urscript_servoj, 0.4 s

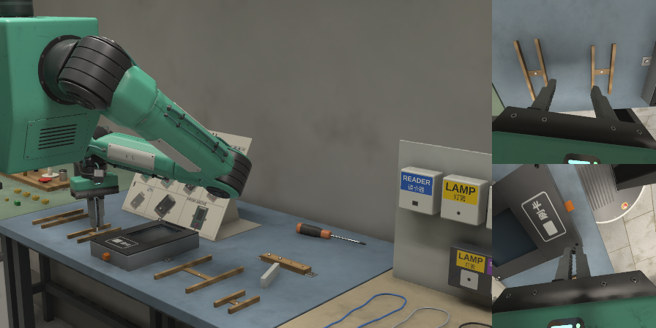R joints 52 6 -97 119 -129 99 37, 267 76 90, 1 0 -100, -96 26 -1, 7. L joints 43 67 -72 133 60 -84 50, 365 289 121, 0 1 -100, -26 -97 -1, 60. Torso joints 784. Base. Camera -654 -1344 638, 70 68 -23, 70 -72 0
servoj([0.9143, 0.1079, -1.6973, 2.0683, -2.2443, 1.7205, 0.6471]) # right
rq_move(238) # right
servoj([0.7546, 1.1672, -1.2519, 2.3287, 1.0442, -1.4706, 0.8789]) # left
rq_move(116) # left
set_torso([0.784])
set_base([0.000, 0.000, 0.0000])

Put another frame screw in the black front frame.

servoj([0.8961, 0.1059, -1.7224, 2.0367, -2.2743, 1.6886, 0.6367]) # right
rq_move(255) # right
servoj([0.7546, 1.1672, -1.2519, 2.3283, 1.0444, -1.4698, 0.8784]) # left
set_base([0.000, 0.000, -0.0002])
